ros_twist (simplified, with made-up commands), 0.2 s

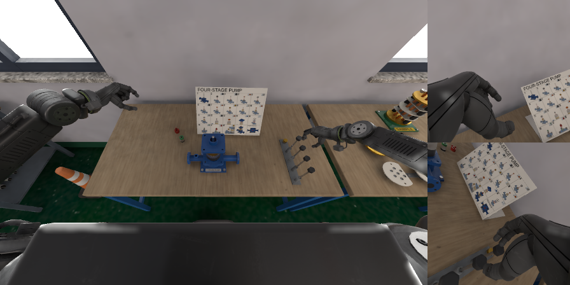R 488 -452 1024, 0 0 -100, 86 50 0, 38, tips 13 14 105, 20 65 106, 6 64 105, -9 34 56, -18 33 50. L 517 278 1244, 30 -50 -81, -94 0 -34, 24, tips 13 -14 104, 13 -64 105, 6 -37 63, -8 -34 56, -18 -33 50. Base. Head 0 57. Camera 123 -1 1589, 54 0 -84, 0 -100 0

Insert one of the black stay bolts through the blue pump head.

right_twist: {linear: {x: 0.000, y: 0.002, z: 0.000}, angular: {x: 0.00, y: 0.00, z: 0.00}}
right_gripper: {position: 0.038}
right_thumb: {thumb_x: 0.000, thumb_y: 0.000, thumb_z: 0.000}
right_index: {index_x: 0.000, index_y: 0.000, index_z: 0.000}
right_middle: {middle_x: 0.000, middle_y: 0.000, middle_z: 0.000}
right_ring: {ring_x: 0.000, ring_y: 0.000, ring_z: 0.000}
right_little: {little_x: 0.000, little_y: 0.000, little_z: 0.000}
left_twist: {linear: {x: 0.000, y: 0.000, z: 0.000}, angular: {x: 0.00, y: 0.00, z: 0.00}}
left_gripper: {position: 0.024}
left_thumb: {thumb_x: 0.000, thumb_y: 0.000, thumb_z: 0.000}
left_index: {index_x: 0.000, index_y: 0.000, index_z: 0.000}
left_middle: {middle_x: 0.000, middle_y: 0.000, middle_z: 0.000}
left_ring: {ring_x: 0.000, ring_y: 0.000, ring_z: 0.000}
left_little: {little_x: 0.000, little_y: 0.000, little_z: 0.000}
cmd_vel: {linear: {x: 0.000, y: 0.000}, angular: {z: 0.00}}
head: {pan: 0.00, tilt: 0.00}
